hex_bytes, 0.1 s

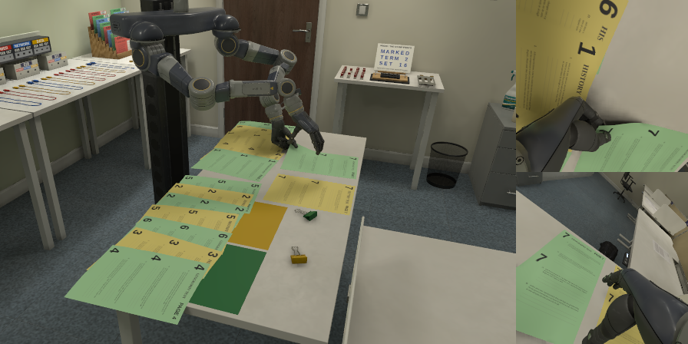R 195 623 1464, -13 99 5, 93 14 -33, 96, tips 15 -12 123, 21 106 124, 4 106 125, -13 107 122, -28 104 102. L 175 707 1641, 63 39 -67, 27 -92 -28, 0, tips 16 -38 126, 18 -51 126, 6 -45 63, -10 -43 56, -22 -42 51. Base. Camera 1490, 1 45 89, 100 -3 0

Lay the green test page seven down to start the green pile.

80080080080080080000080080080080080080080080080080080080080080080081380A8138007D2811FFF800800800800800800800800800800800800800800800800800800
